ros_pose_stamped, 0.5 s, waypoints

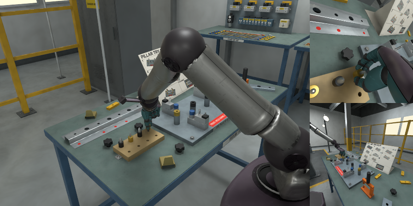R 621 -37 33, 0 0 -100, 72 -70 0, 14, tips 15 31 124, 24 60 125, 6 59 125, -10 42 56, -22 41 51. Base. Camera -62 555 591, 65 -61 -45, -70 -72 -4
pose: {position: {x: 0.6208, y: -0.0366, z: 0.0333}, orientation: {x: 0.922, y: 0.388, z: -0.001, w: 0.001}}
gripper: {position: 0.0135}
thumb: {thumb_x: 0.0153, thumb_y: 0.0313, thumb_z: 0.1243}
index: {index_x: 0.0238, index_y: 0.0603, index_z: 0.1255}
middle: {middle_x: 0.0056, middle_y: 0.0593, middle_z: 0.1254}
ring: {ring_x: -0.0100, ring_y: 0.0416, ring_z: 0.0565}
little: {little_x: -0.0216, little_y: 0.0411, little_z: 0.0512}
base: {forward: 0.0000, left: 0.0000, turn_left: 0.000}

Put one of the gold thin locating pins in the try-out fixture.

pose: {position: {x: 0.6147, y: -0.1003, z: 0.1033}, orientation: {x: 0.922, y: 0.388, z: 0.000, w: 0.000}}
gripper: {position: 0.0000}
thumb: {thumb_x: 0.0163, thumb_y: 0.0463, thumb_z: 0.1193}
index: {index_x: 0.0220, index_y: 0.0521, index_z: 0.1224}
middle: {middle_x: 0.0056, middle_y: 0.0523, middle_z: 0.1224}
ring: {ring_x: -0.0100, ring_y: 0.0436, ring_z: 0.0555}
little: {little_x: -0.0216, little_y: 0.0421, little_z: 0.0512}
base: {forward: 0.0001, left: -0.0001, turn_left: 0.000}
